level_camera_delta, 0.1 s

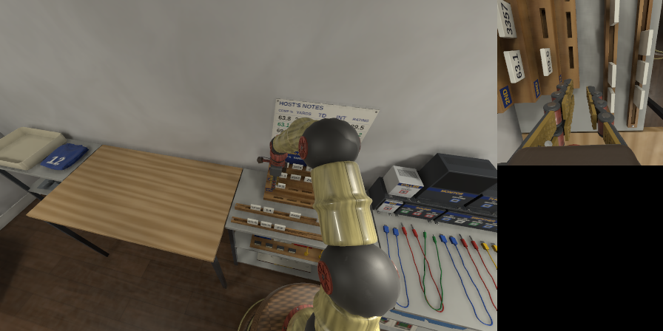R 132 809 603, 1 100 3, -22 3 -97, 20. Base. Camera 991, 0 74 67, 100 0 0

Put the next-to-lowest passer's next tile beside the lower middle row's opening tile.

R454519470498500500500 B500500500
